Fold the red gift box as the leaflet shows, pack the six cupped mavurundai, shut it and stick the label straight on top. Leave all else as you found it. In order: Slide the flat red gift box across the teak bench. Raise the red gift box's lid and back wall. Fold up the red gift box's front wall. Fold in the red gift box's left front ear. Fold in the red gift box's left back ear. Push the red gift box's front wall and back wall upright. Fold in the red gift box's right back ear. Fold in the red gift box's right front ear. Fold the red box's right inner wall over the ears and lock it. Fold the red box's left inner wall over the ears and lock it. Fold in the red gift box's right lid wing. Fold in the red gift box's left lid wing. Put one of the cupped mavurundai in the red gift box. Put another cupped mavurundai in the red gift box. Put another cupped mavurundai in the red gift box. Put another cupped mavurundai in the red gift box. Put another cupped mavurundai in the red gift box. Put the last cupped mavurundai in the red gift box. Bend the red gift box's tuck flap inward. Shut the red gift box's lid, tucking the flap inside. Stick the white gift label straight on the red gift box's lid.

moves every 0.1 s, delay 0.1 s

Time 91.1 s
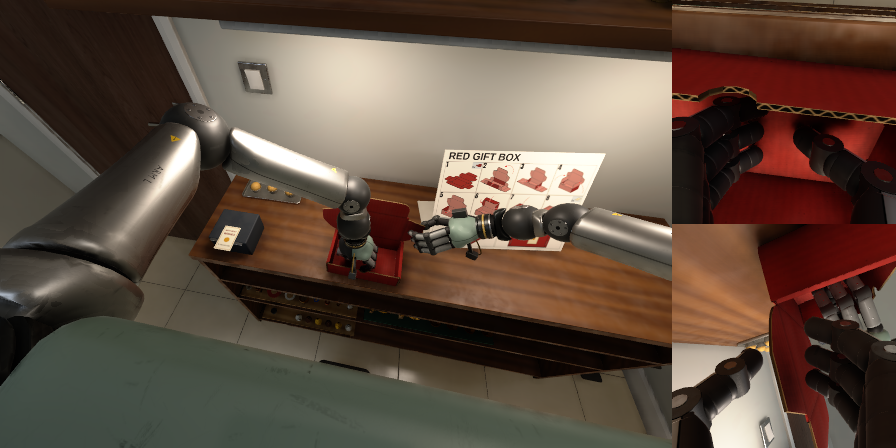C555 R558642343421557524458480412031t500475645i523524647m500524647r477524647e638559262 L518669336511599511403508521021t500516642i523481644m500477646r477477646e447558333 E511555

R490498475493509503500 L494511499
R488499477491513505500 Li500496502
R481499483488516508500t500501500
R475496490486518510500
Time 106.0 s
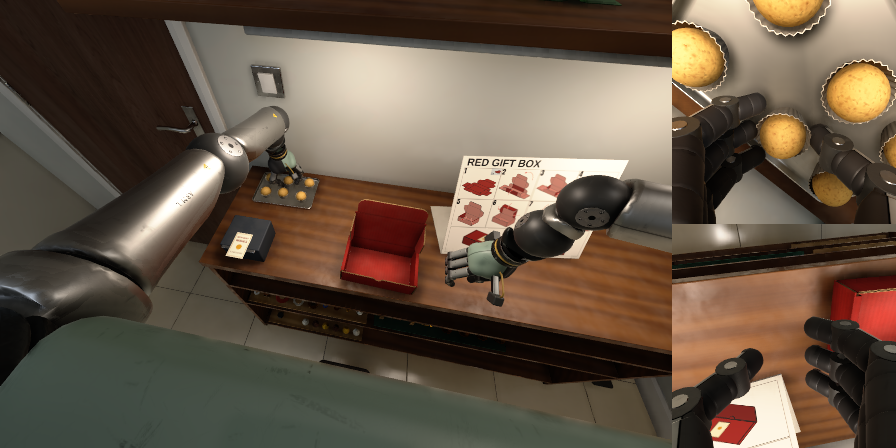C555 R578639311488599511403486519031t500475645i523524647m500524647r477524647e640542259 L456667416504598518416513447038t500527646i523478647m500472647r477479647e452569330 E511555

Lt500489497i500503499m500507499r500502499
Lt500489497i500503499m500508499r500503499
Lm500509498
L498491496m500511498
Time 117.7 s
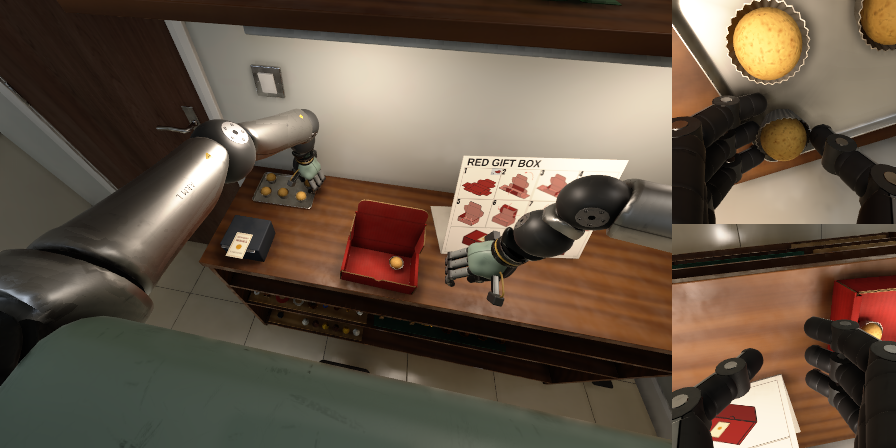C555 R578639311488599511403486519031t500475645i523524647m500524647r477524647e640542259 L476667412498598522417486554036t500529645i523479647m500474647r477478646e456564330 E511555

L499488497
L498477498m500507498r500503499
L497470498m500508498r500504499
L499471497t500494499i500502500m500506499
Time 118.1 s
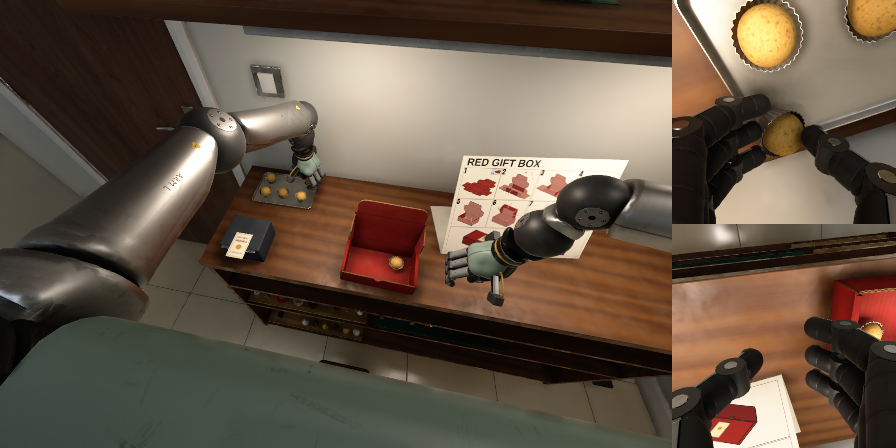C555 R578639311488599511403486519031t500475645i523524647m500524647r477524647e640542259 L476659412499597522417486554022t500519643i523481646m500480645r477481645e451556332 E511555

L498482497t500496500m500503500
Lt500504503i500499501m500498502r500498502
Lt500504502i500499501m500498501r500498501
Lm500499501
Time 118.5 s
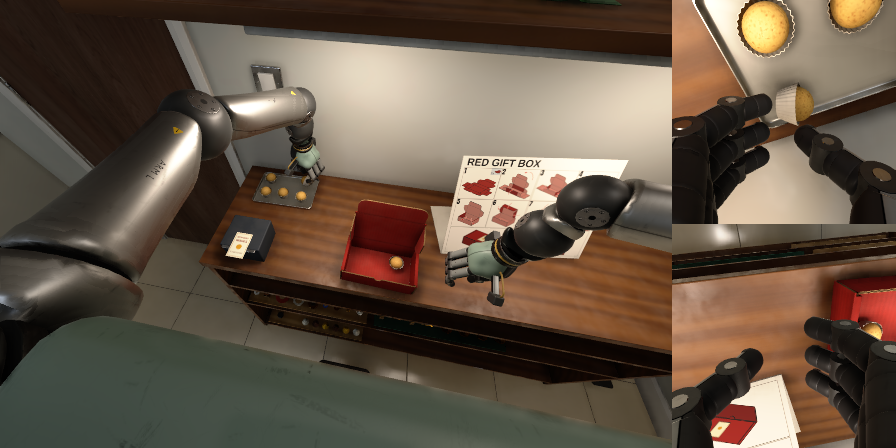C555 R578639311488599511403486519031t500475645i523524647m500524647r477524647e640542259 L476654412498597522417486554020t500518644i523482646m500481646r477481646e449553333 E511555

Lm500501500
hold
R497499499
R496499500
L498499500
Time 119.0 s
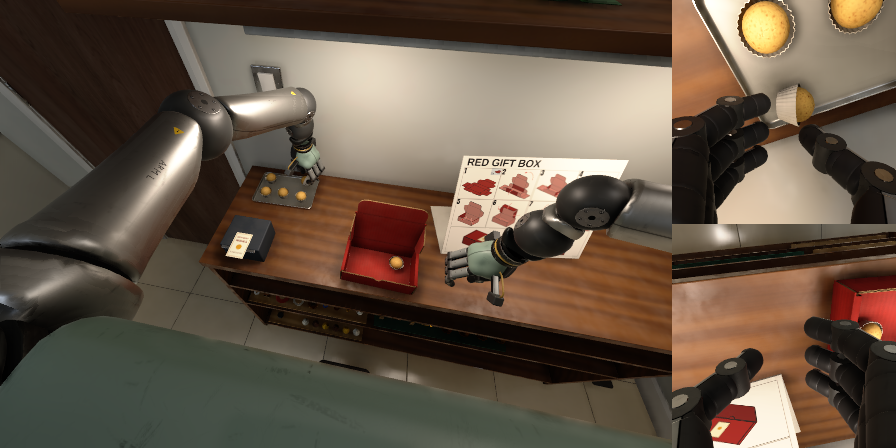C555 R577639311488599511403486519031t500475645i523524647m500524647r477524647e640542260 L476654412498598522417486554022t500521645i523481647m500481646r477481646e449553332 E511555

L498499501501499500500
hold
hold
hold
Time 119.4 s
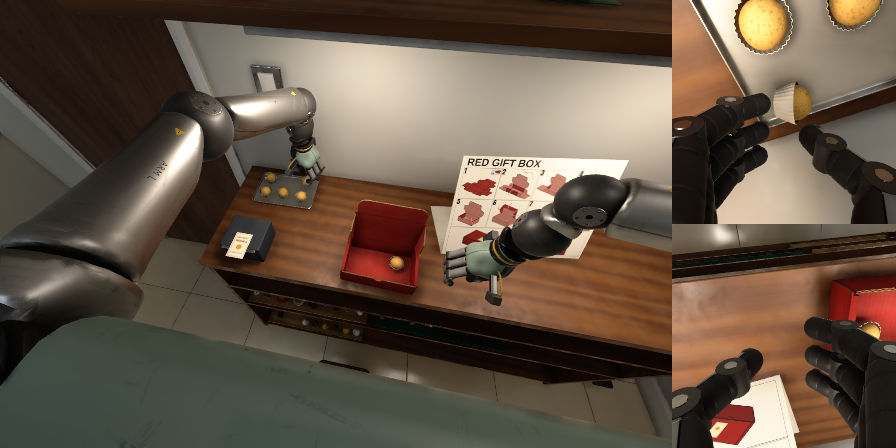C555 R577639311488599511403486519031t500475645i523524647m500524647r477524647e640542260 L476654413498597523416486553022t500521645i523481647m500481646r477481646e449554332 E511555

hold
hold
R498499499 L499499497
hold
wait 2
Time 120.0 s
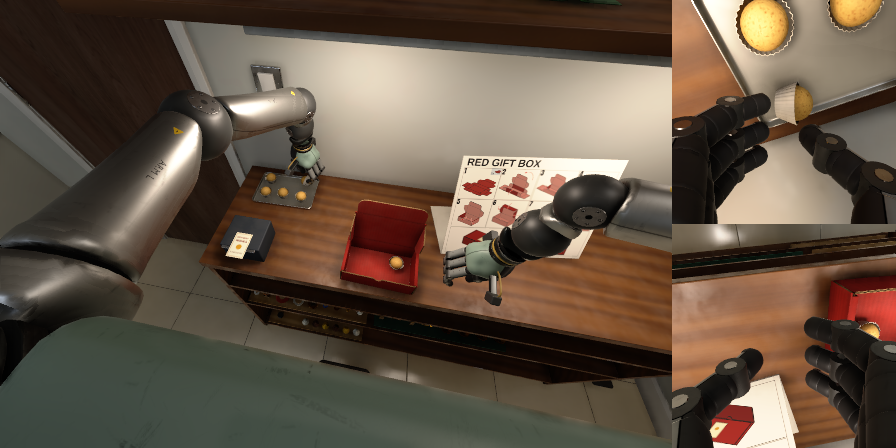C555 R577639311488599511403486519031t500475645i523524647m500524647r477524647e640542260 L476654413498597523416486553022t500521645i523481647m500481646r477481646e449553332 E511555

R499498499 L499498498
Re499502502 Le504503500
Re499504501 Le502505500
Re500506500 Le501507500
Re500508500 L499498498e500506501
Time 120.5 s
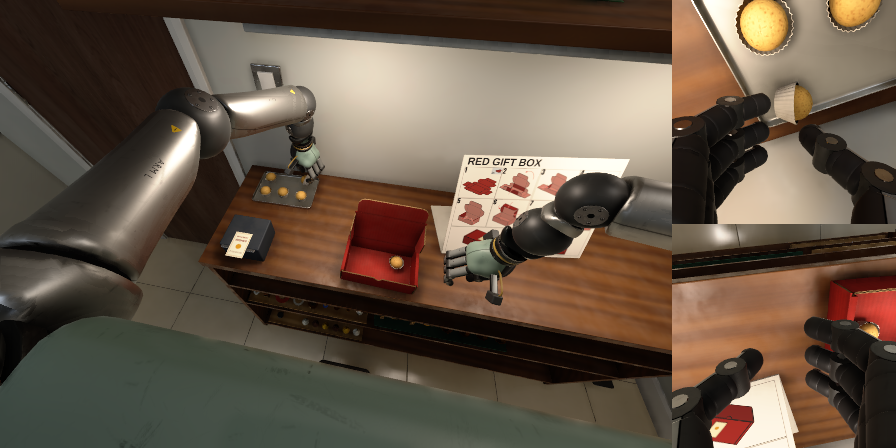C555 R577638311488599511403486519031t500475645i523524647m500524647r477524647e640542260 L476653413498597523416486553022t500521645i523481647m500481646r477481646e448552333 E511555

R499498500e500509500 Le500506501
Re499509500 Le500509501
Re499509499 Le501509500
Re499510499 L499499498e501509500
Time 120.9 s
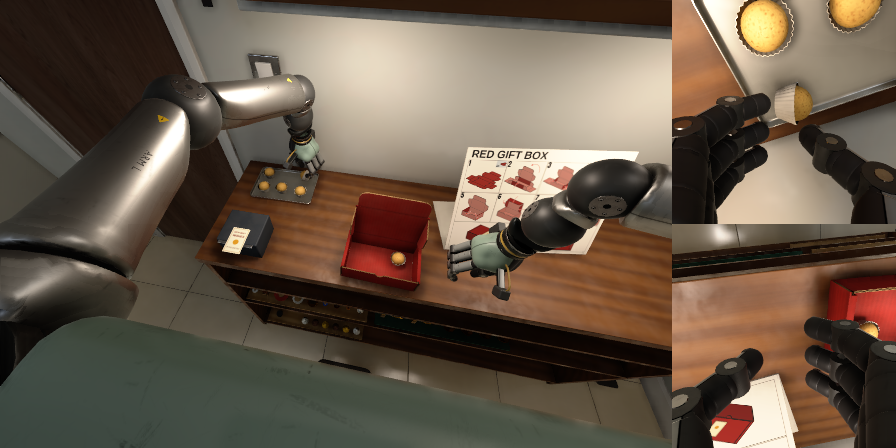C555 R577631311488599511403486519031t500475645i523524647m500524647r477524647e640539259 L476646413498597523416486553022t500521645i523481647m500481646r477481646e446548333 E511555

Re499511499 Le501509500
Re499512499 Le502510500
Re499512499 Le502510500
Re499511499 Le502511499
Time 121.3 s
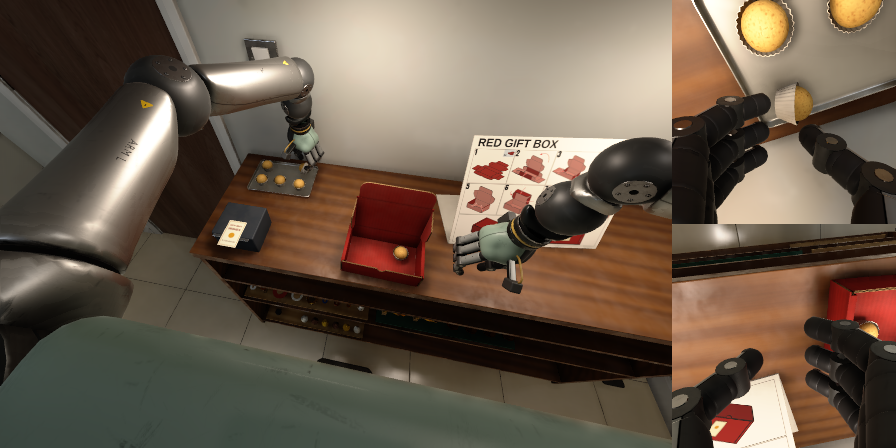C555 R577622311488599511403486519031t500475645i523524647m500524647r477524647e640535257 L476637413498597523416486553022t500521645i523481647m500481646r477481646e445542333 E511555

R499500499e499510500 L498500498e503510499
Re499507501 Le503508499
L499499498
hold
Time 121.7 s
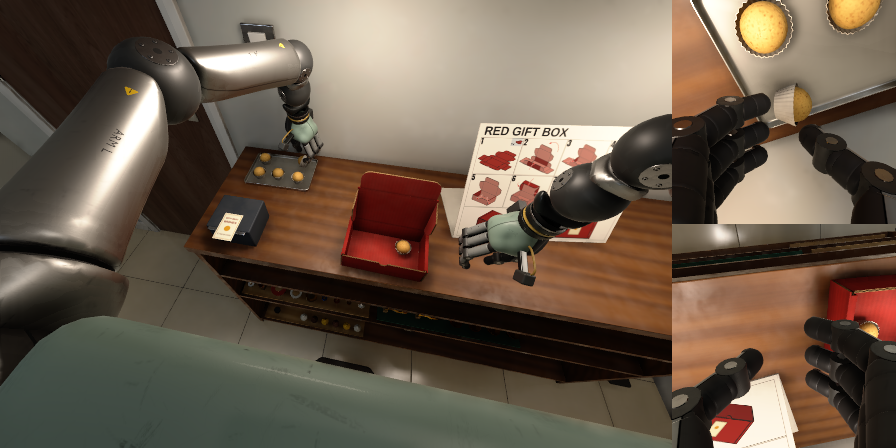C555 R577615311488599511403486519031t500475645i523524647m500524647r477524647e640532256 L476630413498597523416486553022t500521645i523481647m500481646r477481646e443537332 E511555

hold
hold
hold
hold
Le505507500
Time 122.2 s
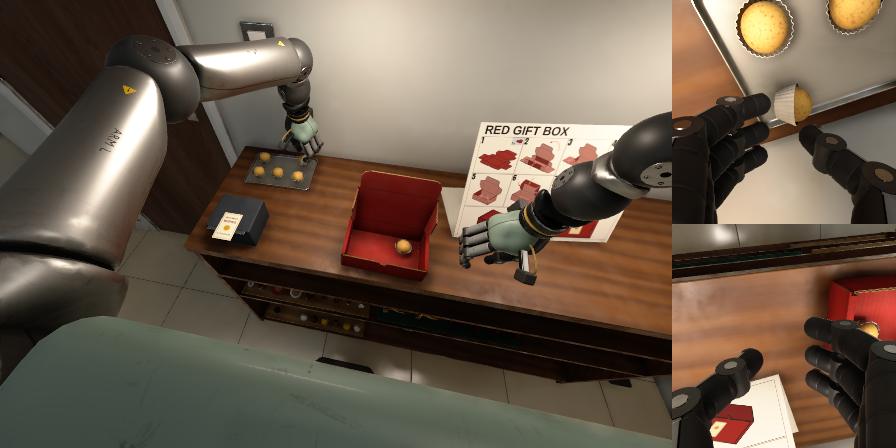C555 R577615311488599511403486519031t500475645i523524647m500524647r477524647e640531256 L476630412498597523416486553022t500521645i523481647m500481646r477481646e443537332 E511555

Le503514501
Le503517501
Le504515501
L500499499e504516501
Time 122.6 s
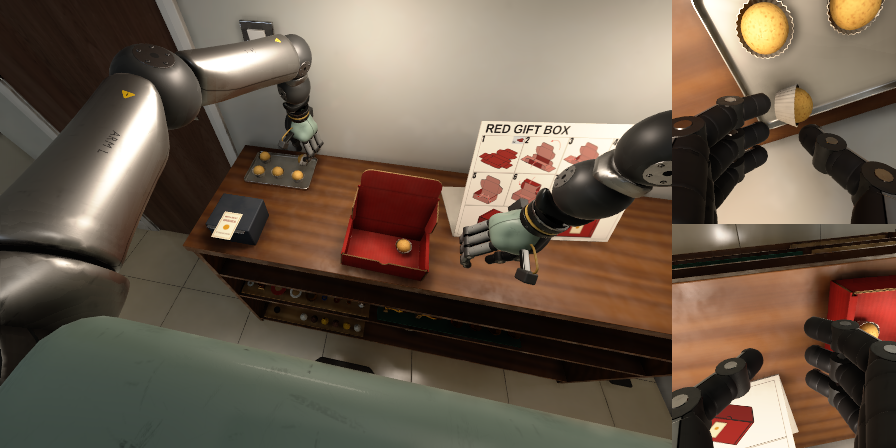C555 R577614311488599511403486519031t500475645i523524647m500524647r477524647e640531256 L476629412498597523416486553022t500521645i523481647m500481646r477481646e443539333 E511555

Le503523502
Le503519502
Le505514500
Le506512501
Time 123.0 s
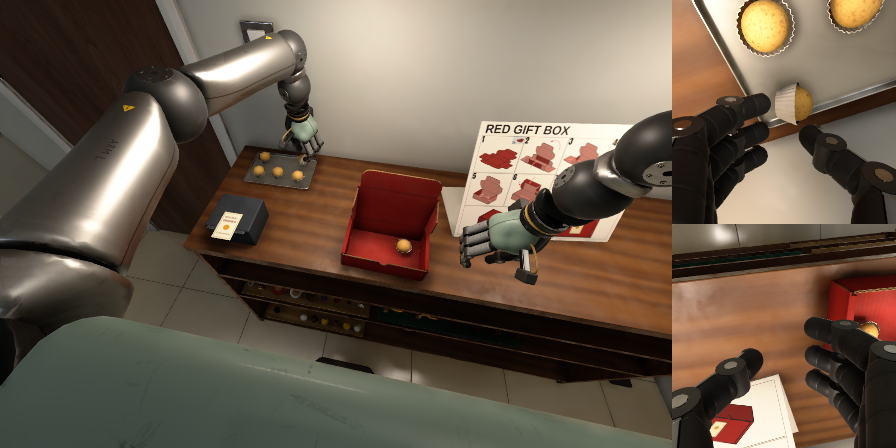C555 R577614311488599511403486519031t500475645i523524647m500524647r477524647e640531256 L476629413498597523416486553022t500521645i523481647m500481646r477481646e442547333 E511555

Le506512500
L500499498e507513500
Le507511500
Le505510499
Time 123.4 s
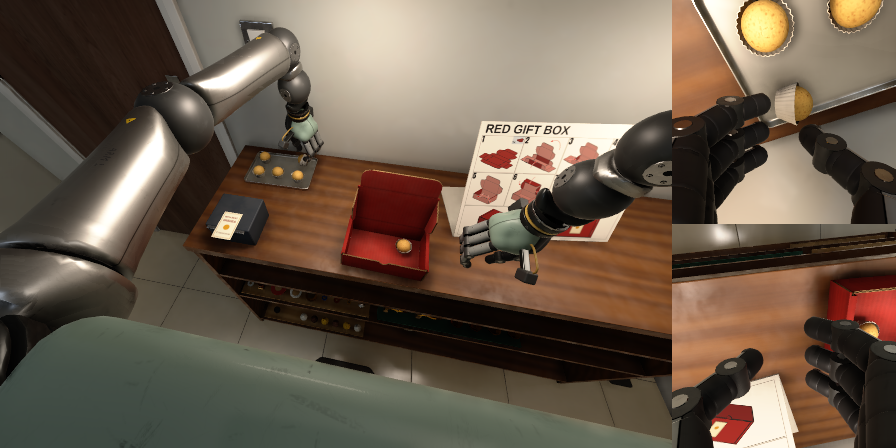C555 R577614311488599511403486519031t500475645i523524647m500524647r477524647e640531256 L476629413498597523416486553022t500521645i523481647m500481646r477481646e443551333 E511555

Le505510499
Le506510499
Le506510499
Le506509499
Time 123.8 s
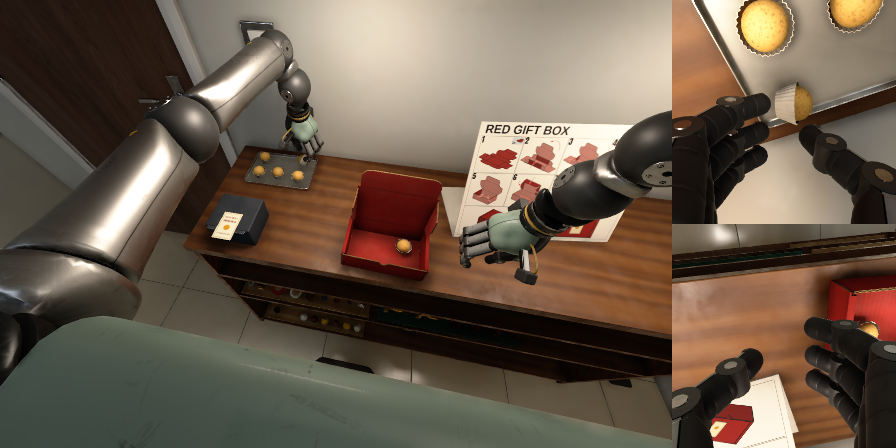C555 R577614311488599511403486519031t500475645i523524647m500524647r477524647e640531256 L476629413498597523416486553022t500521645i523481647m500481646r477481646e443555332 E511555

Le506509499
hold
Le506508499
hold
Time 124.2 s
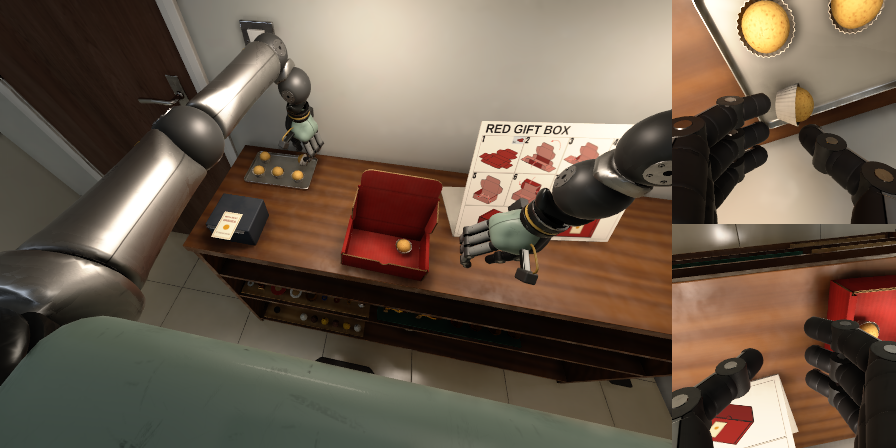C555 R577614311488599511403486519031t500475645i523524647m500524647r477524647e640531256 L476629413498597523416486553022t500521645i523481647m500481646r477481646e444559332 E511555

Le505510498
L500498499
Le505511498
Le506514497
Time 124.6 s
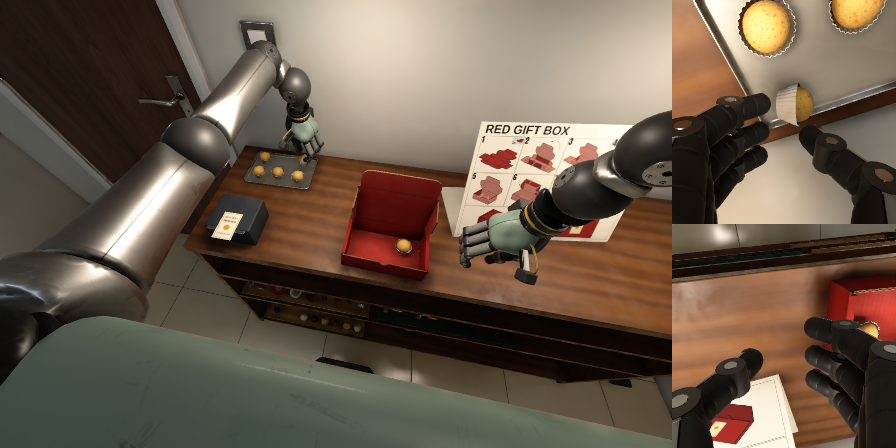C555 R577614311488599511403486519031t500475645i523524647m500524647r477524647e640531256 L476629413498597523416486553022t500521645i523481647m500481646r477481646e445563331 E511555

hold
Le503508498
Le504513497
Le505514496
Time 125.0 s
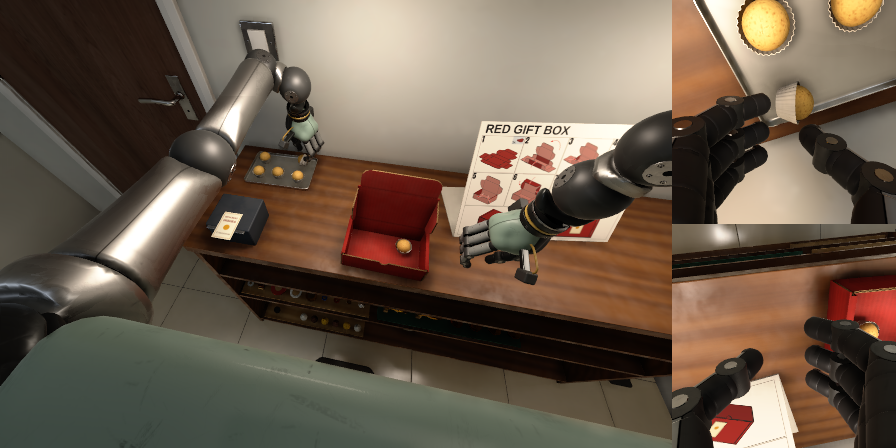C555 R577614311488599511403486519031t500475645i523524647m500524647r477524647e640531256 L476629413498597523416486553022t500521645i523481647m500481646r477481646e446568330 E511555

Le505513496
Le506514495
Le506515495
L486496501499501500500t500504500i500496500m500496500r500496500
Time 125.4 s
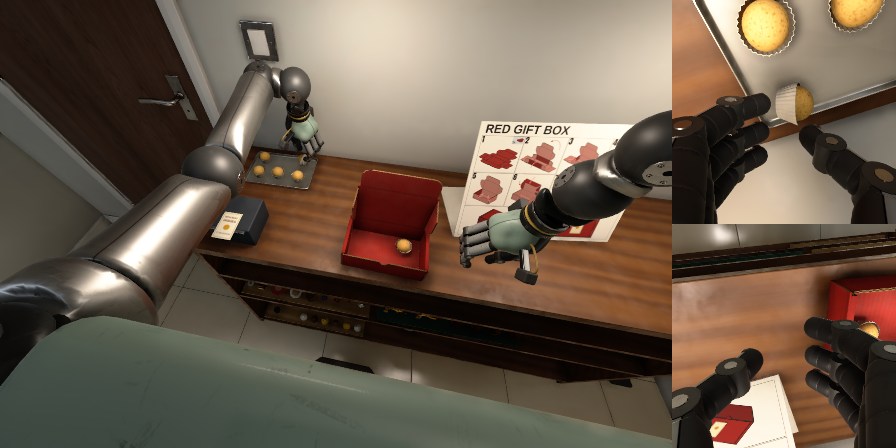C555 R577614311488599511403486519031t500475645i523524647m500524647r477524647e640531256 L476629412498597522416486553022t500521645i523481647m500481646r477481646e449574328 E511555

L462491506497500499500t500508500i500492500m500492500r500493500e486493503
L445489510495500498500t500511500i500489500m500489500r500490500e478487504
L442494510494500498500
L444499510495500498500t500505500i500495500
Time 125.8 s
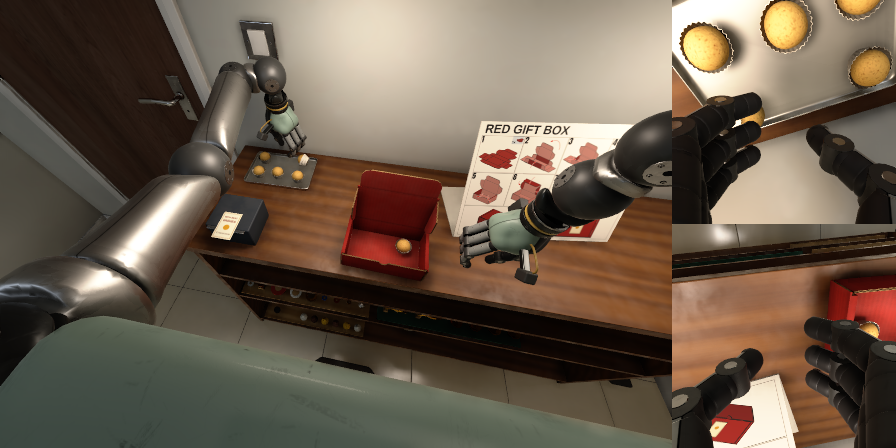C555 R577614311488599511403486519031t500475645i523524647m500524647r477524647e640531256 L459627416500599516416491554037t500528645i523473647m500473647r477473646e444573329 E511555

L446508510496500499500
L460511507498500500500
L480505503
hold
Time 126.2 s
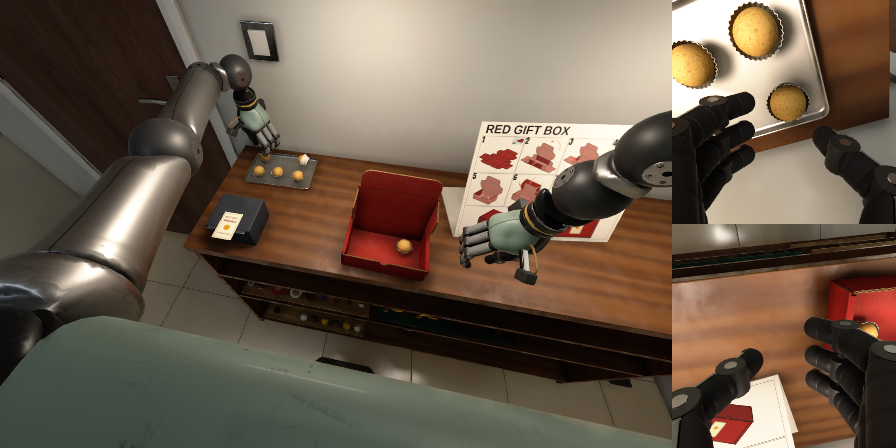C555 R577614311488599511403486519031t500475645i523524647m500524647r477524647e641531256 L440630420502599510416496554044t500531645i523470647m500470647r477470646e434563330 E511555

hold
L501499497500500500500
hold
hold
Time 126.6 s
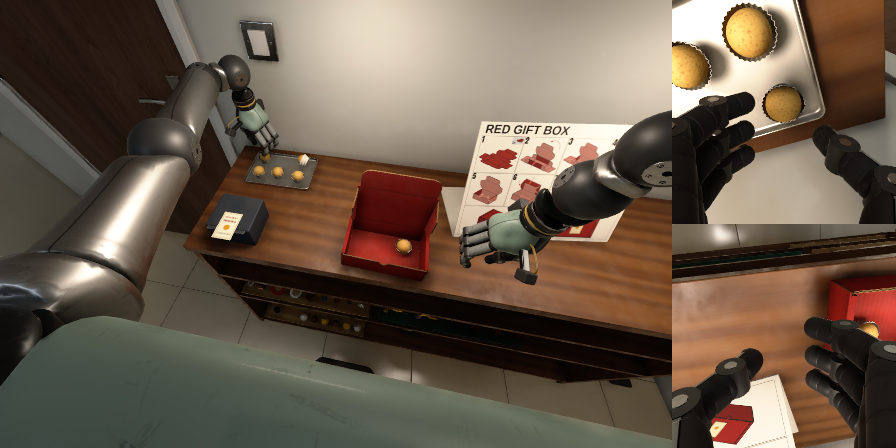C555 R577614311488599511403486519031t500475645i523524647m500524647r477524647e640531256 L439630420502599510416496555044t500531645i523470647m500470647r477470646e433563330 E511555

L500509498t500501500i500499500m500499500r500499500
L501519499499500500500
L501522499
L500518499t500501500
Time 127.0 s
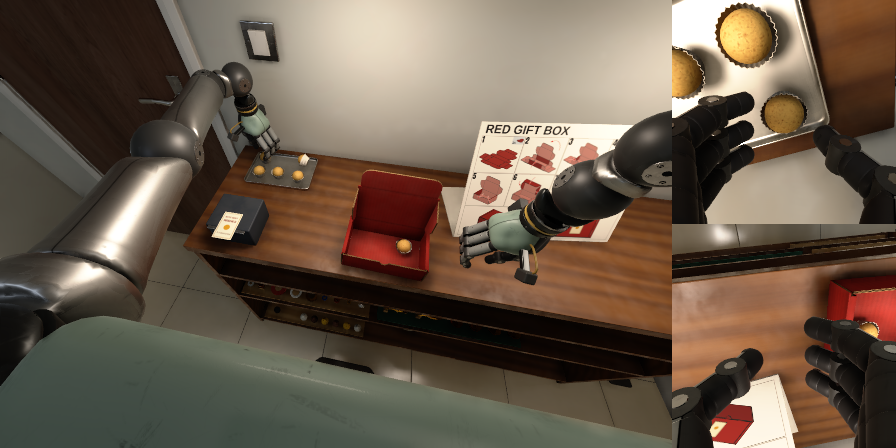C555 R577614311488599511403486519031t500475645i523524647m500524647r477524647e641531256 L440637420502600509416497555045t500532645i523469647m500469647r477469646e434564330 E511555

L499516497e502514497
L500514497e502517496
L500508498e504512498
Le501502499
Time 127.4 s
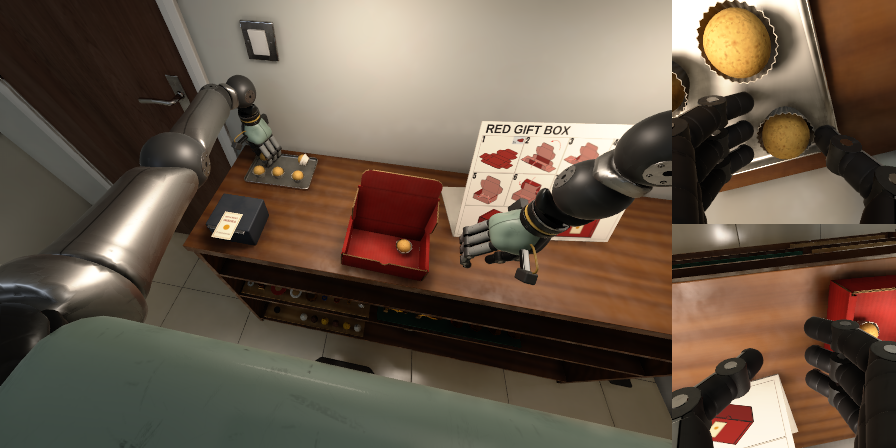C555 R577614311488599511403486519031t500475645i523524647m500524647r477524647e641531256 L440642420502600509416497555045t500532645i523469647m500469647r477469646e435569329 E511555

L500499497
hold
hold
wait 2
L501498496
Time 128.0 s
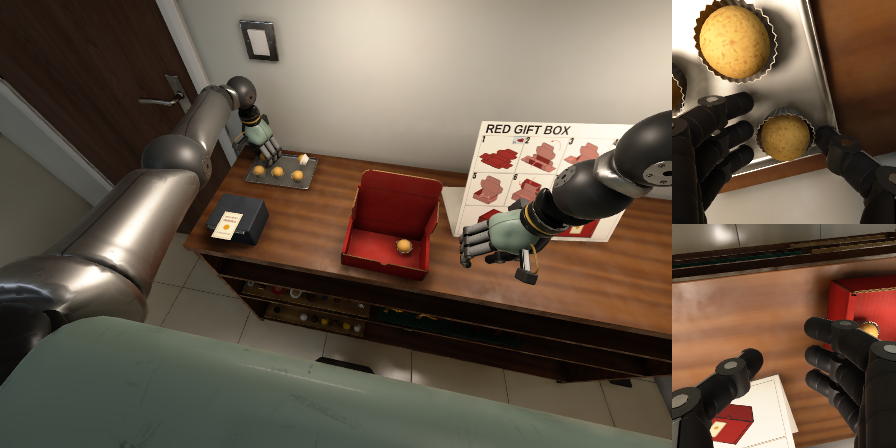C555 R577614311488599511403486519031t500475645i523524647m500524647r477524647e640531256 L440643420502600509416496555045t500532645i523469647m500469647r477469646e435570329 E511555

hold
L500499497
hold
hold
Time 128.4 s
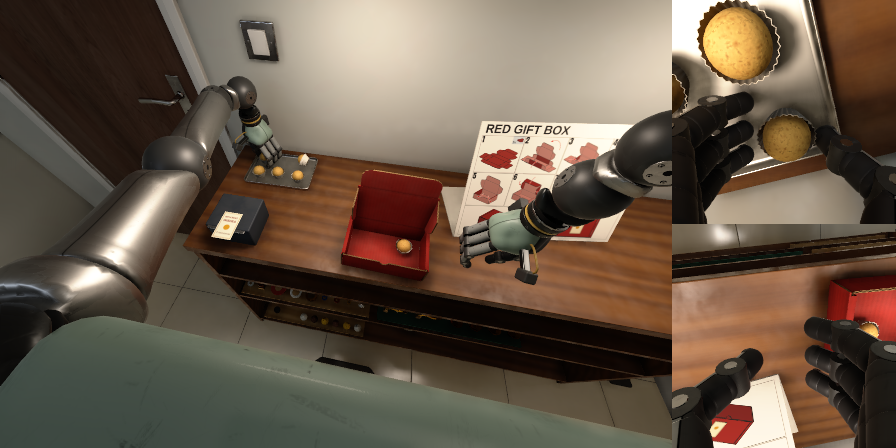C555 R577614311488599511403486519031t500475645i523524647m500524647r477524647e640531256 L440643420502600509416496555045t500532645i523469647m500469647r477469646e435570329 E511555

L499498498t500497500i500504500m500503500r500503500
L499497498t500493500i500507500m500507500r500507500
L499497498t500490500i500510500m500510500r500510500
Lt500499500i500501500m500501500r500500501
Lt500497499i500501499m500502499r500499500
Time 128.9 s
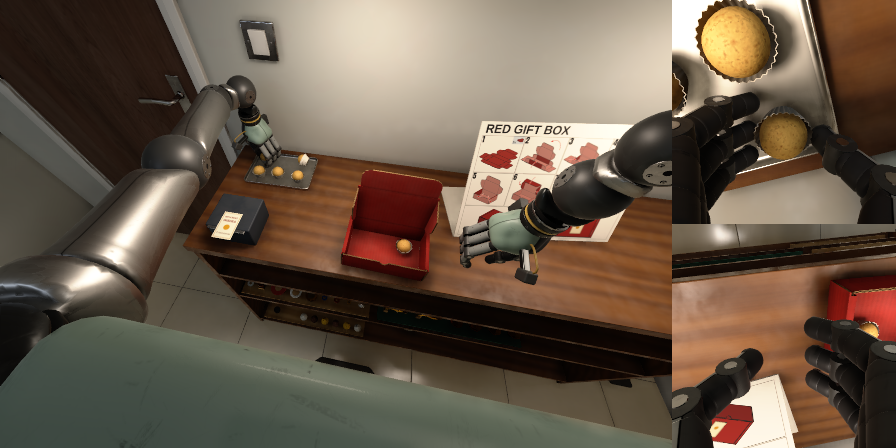C555 R577614311488599511403486519031t500475645i523524647m500524647r477524647e640531256 L440642420502600509416496555037t500528645i523476647m500473647r477476646e435569329 E511555

Lt500494498i500501499m500504498r500500499
Lt500492498
Lt500492498i500504499m500507499r500504499
hold
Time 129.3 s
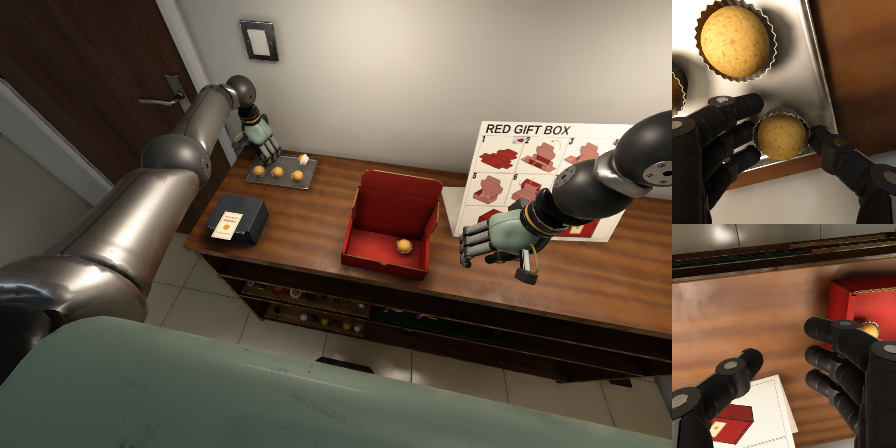C555 R577614311488599511403486519031t500475645i523524647m500524647r477524647e640531256 L440642420502600509416496555036t500526644i523477646m500472646r477475646e435569329 E511555

Lm500509499
Lm500510498r500502500
L500497497i500501500
L500491497
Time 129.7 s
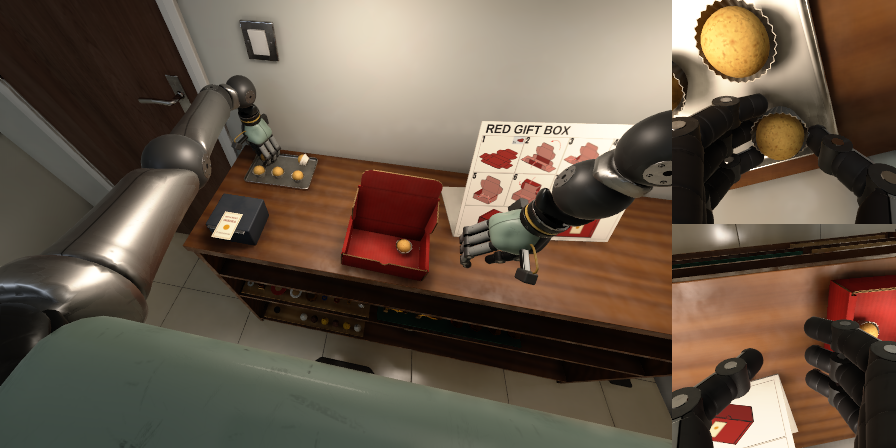C555 R577614311488599511403486519031t500475645i523524647m500524647r477524647e640531256 L440642420502600509416496555035t500525644i523479645m500472647r477478646e435569329 E511555

L500482497
L500471498
L500467497
L500476497
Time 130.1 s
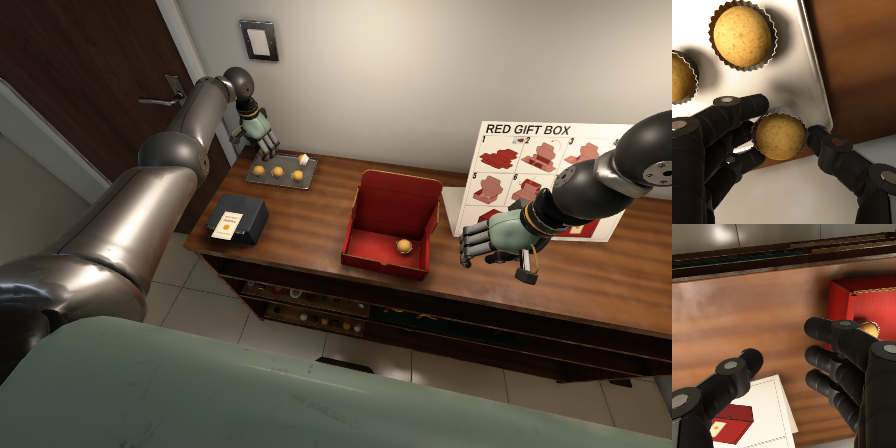C555 R577614311488599511403486519031t500475645i523524647m500524647r477524647e641531256 L440635420502600510416496555035t500525644i523480645m500472647r477479646e434568329 E511555

hold
hold
L500499498
L501498498502500500500
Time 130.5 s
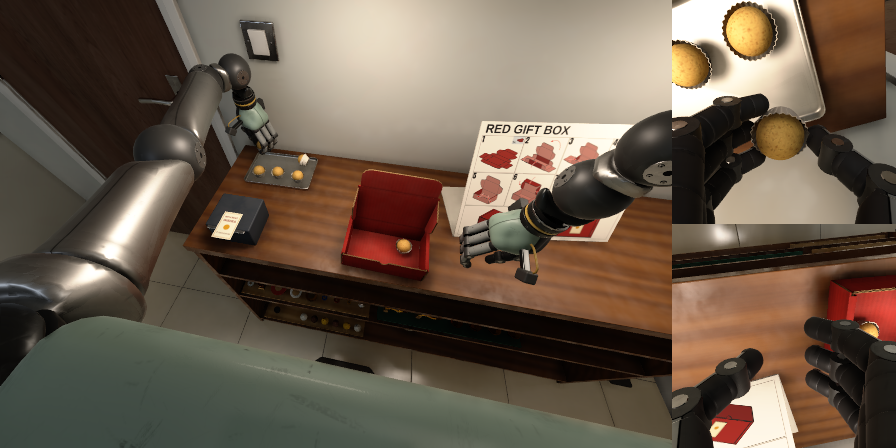C555 R577614311488599511403486519031t500475645i523524647m500524647r477524647e640531256 L440630420502600510416496555035t500525644i523480645m500472647r477479646e434565330 E511555

L509495495508499501500
L517494491515499502500e501543487
L521494489518499503500
L523493488519498503500
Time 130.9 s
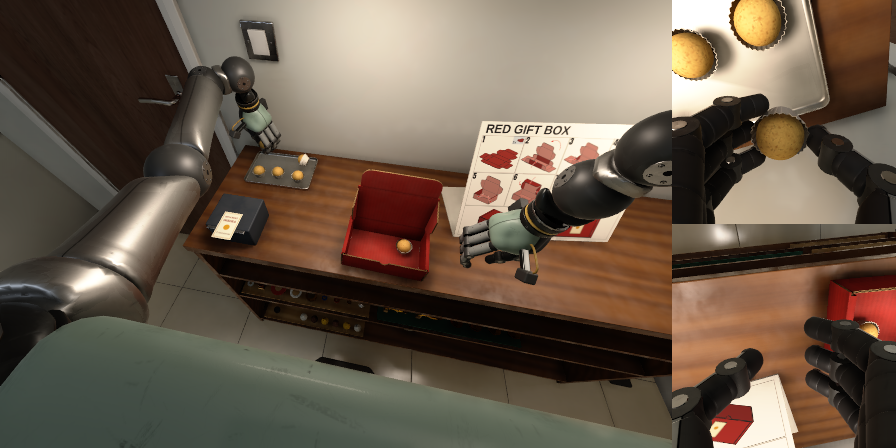C555 R577614311488599511403486519031t500475645i523524647m500524647r477524647e641531256 L443628420499598522416488553035t500525644i523480645m500472647r477479646e434576327 E511555

L527492481517498503500e511551474
L528491469511497502500e534549471
L527490457505496502500e558546466
L526492447500494503500e564540460
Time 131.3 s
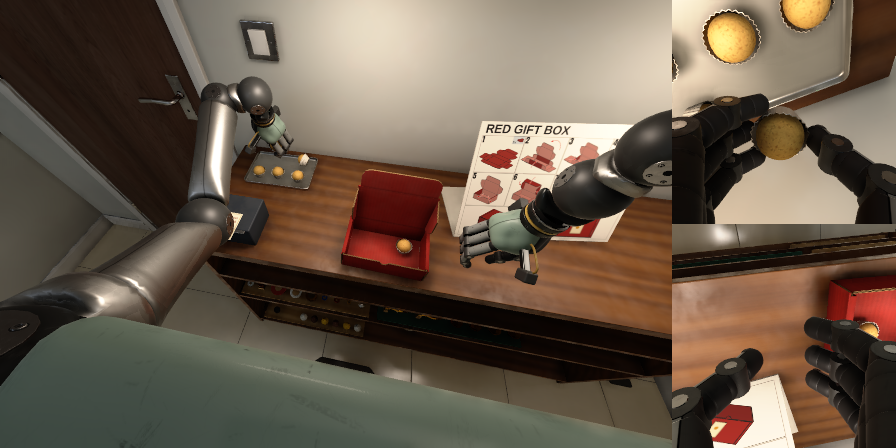C555 R577614311488599511403486519031t500475645i523524647m500524647r477524647e641531256 L454625412494589544415472545035t500525644i523480645m500472647r477479646e443599316 E511555

L522493445496494503500e549530461
L515495456496495502500e527519471
L510497468497496501500e508514480
L508498473496497501500e491516482
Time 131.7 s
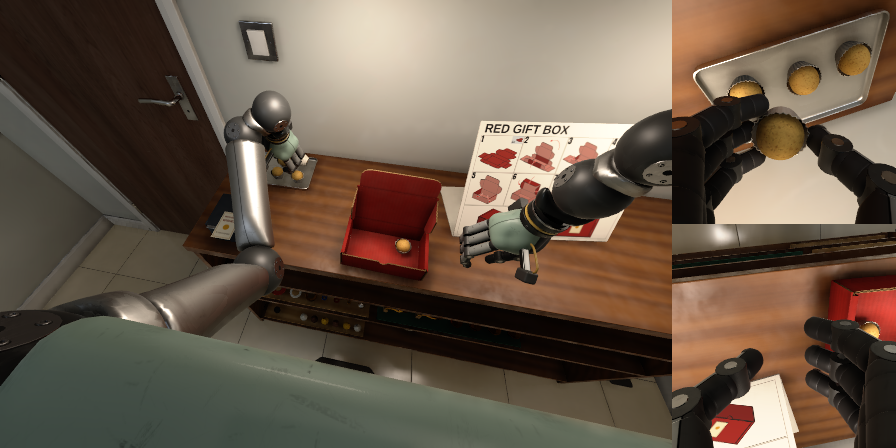C555 R577614311488599511403486519031t500475645i523524647m500524647r477524647e640531257 L463622392488590542413470539035t500525644i523480645m500472647r477479646e464613300 E511555

L508498475497497501500e474517484
L507499482498498501500e475512490
L503499491
L500499498
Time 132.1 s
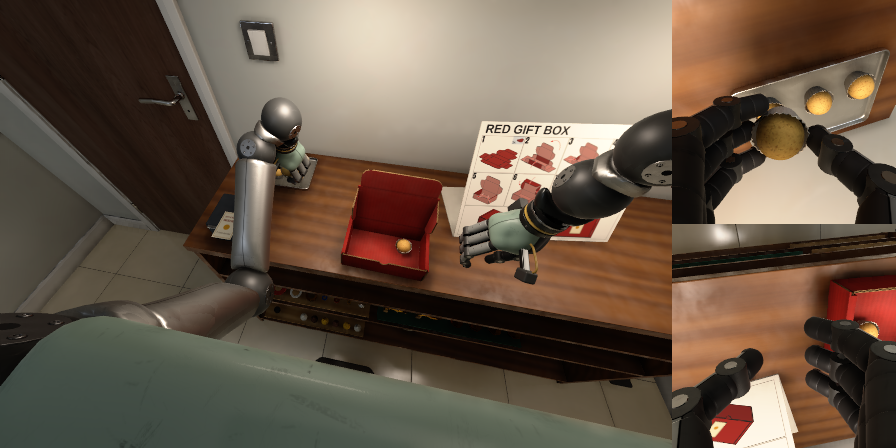C555 R577614311488599511403486519031t500475645i523524647m500524647r477524647e640531257 L467621381485591538412470536035t500525644i523480645m500472647r477479646e457619292 E511555

hold
hold
hold
hold
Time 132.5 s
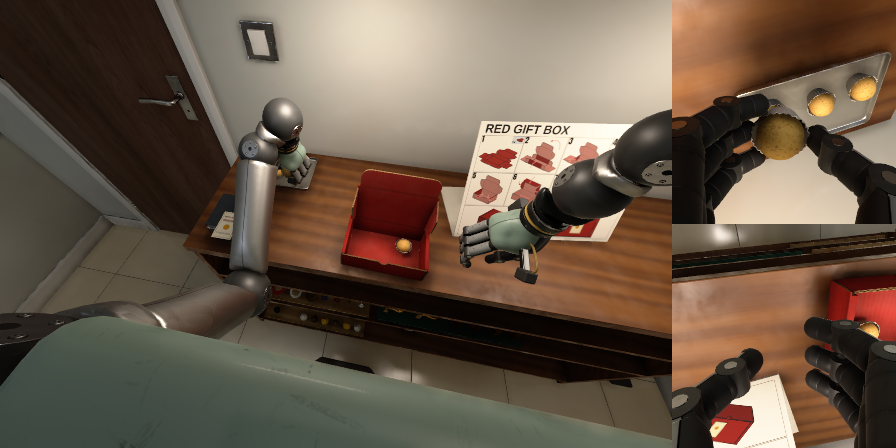C555 R577614311488599511403486519031t500475645i523524647m500524647r477524647e640531256 L467621381485591538412470536035t500525644i523480645m500472647r477479646e457619292 E511555

L498499501
hold
Lt500495499i500501500m500511497
hold
hold
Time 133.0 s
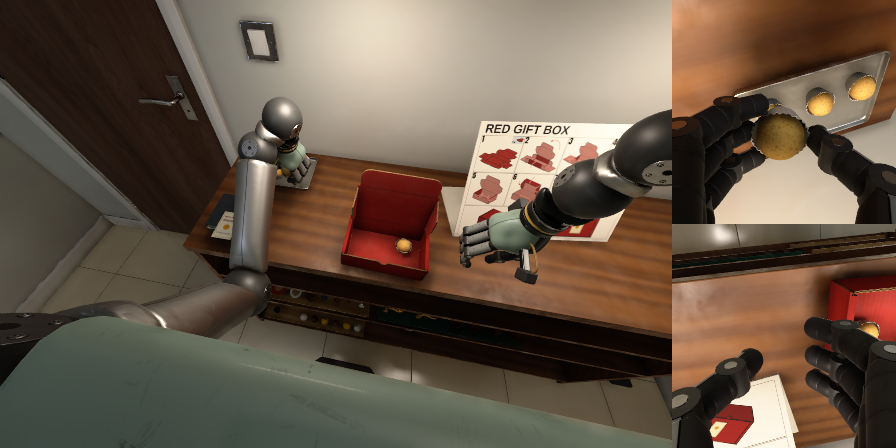C555 R577614311488599511403486519031t500475645i523524647m500524647r477524647e640531256 L467621382485591538412470536035t500525644i523480645m500472647r477479646e457619293 E511555

L502500508507502496500
L504502518514505493500
L504502521516506492500
L504501521516506491500
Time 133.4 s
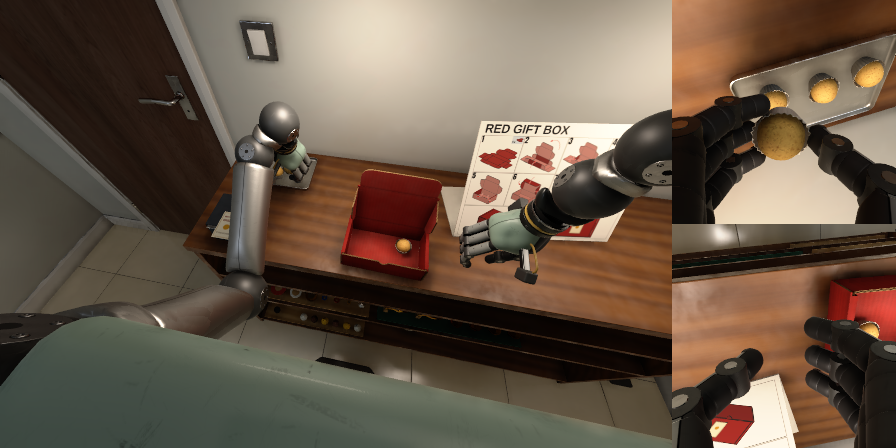C555 R577614311488599511403486519031t500475645i523524647m500524647r477524647e640531257 L468622386490588547412471536035t500525644i523481645m500472647r477479646e454621291 E511555

L505501522516507491500
L504501520515506492500
L502501512510504495500
hold
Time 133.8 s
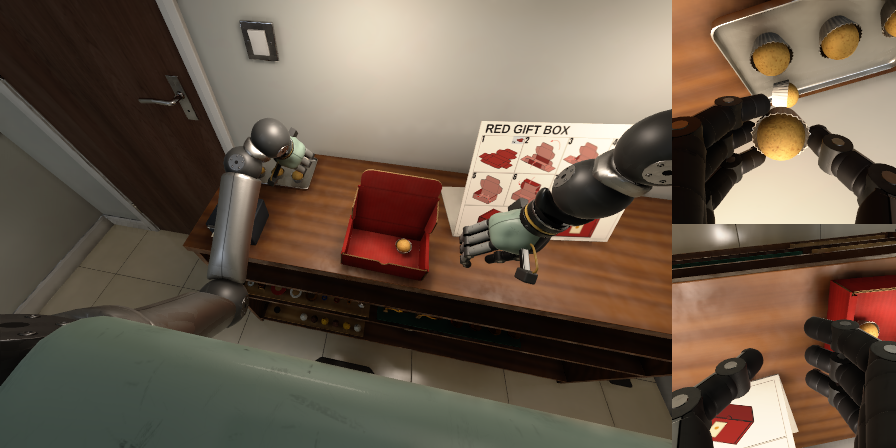C555 R577614311488599511403486519031t500475645i523524647m500524647r477524647e640531257 L471622397506574567411473538035t500525644i523481645m500473647r477479646e441623288 E511555

hold
L499499499500500499500
L499500499
hold
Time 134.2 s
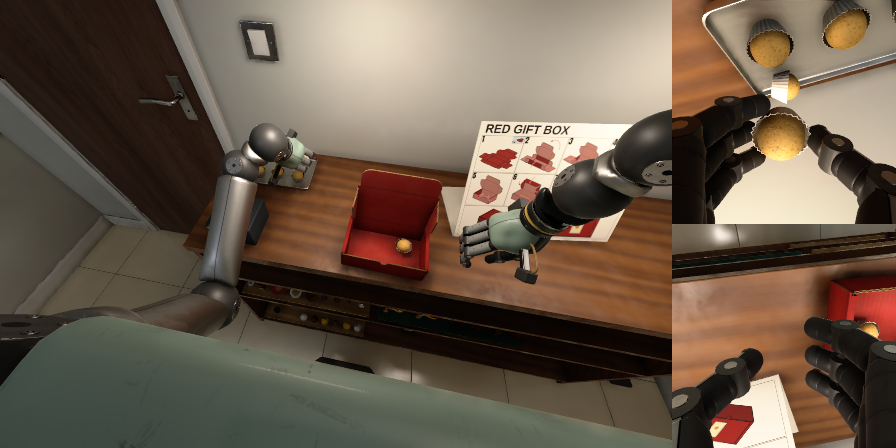C555 R577614311488599511403486519031t500475645i523524647m500524647r477524647e640531257 L471622397508573568411473538035t500525644i523481645m500473647r477479646e441623287 E511555

hold
hold
hold
Le491495508
Le487492513
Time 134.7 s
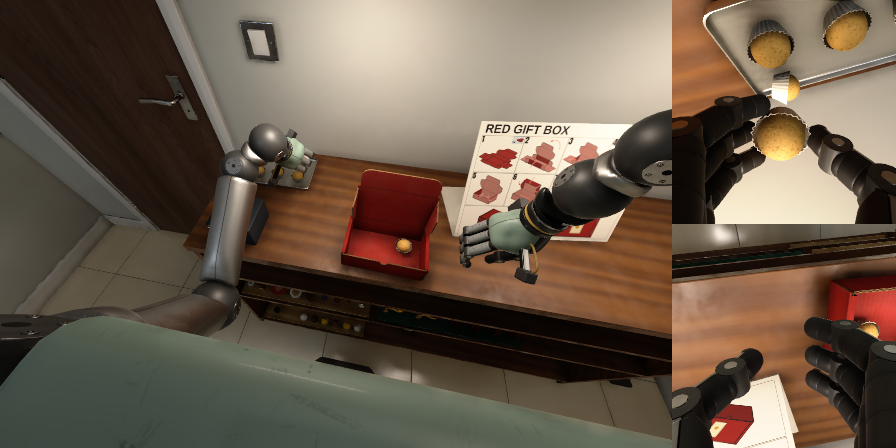C555 R577614311488599511403486519031t500475645i523524647m500524647r477524647e640531257 L471623397508573568411474538035t500525644i523481645m500473647r477479646e441623287 E511555

Le486491514
Le487490514
Le485488515
Le483487516
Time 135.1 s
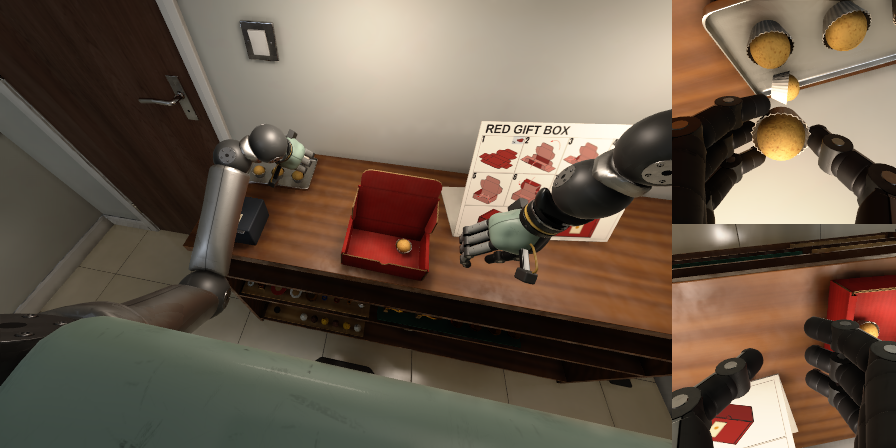C555 R577614311488599511403486519031t500475645i523524647m500524647r477524647e640531257 L471623397507572569411473538035t500525644i523481645m500473647r477479646e435620292 E511555

Le479485516
Le476481516
Le473478517
Le472476516
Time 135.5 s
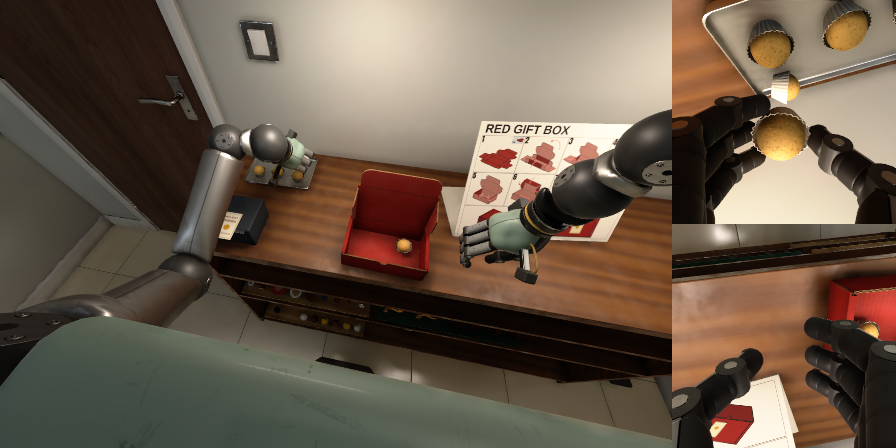C555 R577614311488599511403486519031t500475645i523524647m500524647r477524647e640531256 L471622397507572569411473538035t500525644i523481645m500473647r477479646e425613298 E511555

Le471473516
Le472470515
Le474469514
L500499498e477466514
